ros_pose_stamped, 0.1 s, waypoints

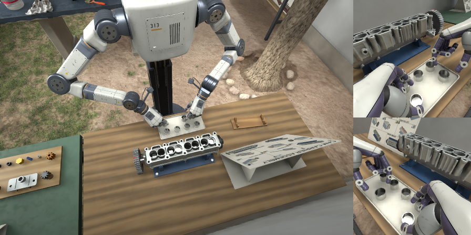R 311 -83 70, -17 47 -87, 94 34 0, 30, tips 15 16 124, 15 77 125, 6 44 74, -10 40 66, -22 39 60. L 314 44 70, -20 -46 -87, -91 41 0, 29, tips 15 -16 124, 15 -78 125, 6 -43 74, -10 -40 66, -21 -39 59. Base. Camera 787 -172 950, -46 16 -87, 31 95 1
right_pose: {position: {x: 0.3106, y: -0.0828, z: 0.0700}, orientation: {x: -0.555, y: -0.791, z: -0.149, w: 0.210}}
right_gripper: {position: 0.0298}
right_thumb: {thumb_x: 0.0145, thumb_y: 0.0157, thumb_z: 0.1241}
right_index: {index_x: 0.0150, index_y: 0.0774, index_z: 0.1251}
right_middle: {middle_x: 0.0065, middle_y: 0.0435, middle_z: 0.0740}
right_ring: {ring_x: -0.0097, ring_y: 0.0400, ring_z: 0.0660}
right_little: {little_x: -0.0217, little_y: 0.0388, little_z: 0.0599}
left_pose: {position: {x: 0.3140, y: 0.0438, z: 0.0696}, orientation: {x: 0.526, y: -0.810, z: 0.142, w: 0.218}}
left_gripper: {position: 0.0294}
left_thumb: {thumb_x: 0.0151, thumb_y: -0.0159, thumb_z: 0.1243}
left_index: {index_x: 0.0148, index_y: -0.0775, index_z: 0.1252}
left_middle: {middle_x: 0.0063, middle_y: -0.0432, middle_z: 0.0739}
left_ring: {ring_x: -0.0096, ring_y: -0.0399, ring_z: 0.0659}
left_little: {little_x: -0.0211, little_y: -0.0394, little_z: 0.0591}
base: {forward: 0.0000, left: 0.0000, turn_left: 0.000}

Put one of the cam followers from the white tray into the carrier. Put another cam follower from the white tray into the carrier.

right_pose: {position: {x: 0.3098, y: -0.0835, z: 0.0450}, orientation: {x: -0.555, y: -0.791, z: -0.149, w: 0.210}}
right_gripper: {position: 0.0295}
right_thumb: {thumb_x: 0.0147, thumb_y: 0.0157, thumb_z: 0.1242}
right_middle: {middle_x: 0.0057, middle_y: 0.0434, middle_z: 0.0732}
right_ring: {ring_x: -0.0098, ring_y: 0.0400, ring_z: 0.0657}
right_little: {little_x: -0.0215, little_y: 0.0388, little_z: 0.0600}
left_pose: {position: {x: 0.3140, y: 0.0438, z: 0.0456}, orientation: {x: 0.523, y: -0.812, z: 0.140, w: 0.218}}
left_gripper: {position: 0.0282}
left_thumb: {thumb_x: 0.0152, thumb_y: -0.0157, thumb_z: 0.1243}
left_index: {index_x: 0.0148, index_y: -0.0767, index_z: 0.1253}
left_middle: {middle_x: 0.0063, middle_y: -0.0432, middle_z: 0.0740}
left_ring: {ring_x: -0.0096, ring_y: -0.0398, ring_z: 0.0658}
left_little: {little_x: -0.0208, little_y: -0.0395, little_z: 0.0592}
base: {forward: -0.0002, left: 0.0000, turn_left: 0.001}
